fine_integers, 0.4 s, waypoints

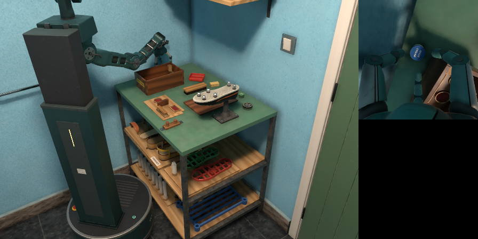R 702 -205 77, 22 -9 -97, -79 -60 -12, 68, tips 0 -42 153, 36 21 153, -37 21 153. Base. Camera -1195 -806 913, 81 22 -55, 23 -97 -5
70160,-20477,7667,-27699,13954,-3823,6773,0,-4197,15255,3646,2105,15257,-3673,2121,15303,0,0,0

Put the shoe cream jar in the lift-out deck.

70204,-20481,7370,-27699,13954,-3829,6776,0,-4205,15252,3640,2082,15250,-3670,2141,15297,0,0,1
